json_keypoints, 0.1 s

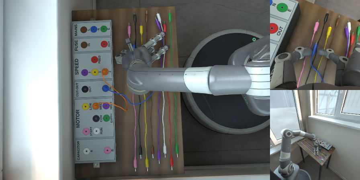R 491 -289 9, -17 -54 -82, -98 16 10, 15, tips 0 -21 157, 30 125 157, 0 18 160, -30 124 158. Base. Camera 614 12 1373, -4 -11 -99, -90 43 -1
{"arm": {"points": [512.2, -224.4, 108.3, 508.6, -292.0, 7.7, 474.1, -286.4, 11.3], "thumb": [0.0, -20.5, 157.1], "index": [30.3, 125.0, 156.6], "middle": [0.0, 18.0, 160.0], "ring": [-30.3, 123.8, 157.9]}, "base": [0.0, 0.0, 0.000]}

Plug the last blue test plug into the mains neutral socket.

{"arm": {"points": [511.8, -223.2, 106.2, 504.6, -290.0, 5.8, 477.3, -285.7, 8.7], "thumb": [0.0, -16.5, 158.1], "index": [30.3, 125.0, 156.7], "middle": [0.0, 13.5, 160.0], "ring": [-30.3, 124.4, 157.5]}}
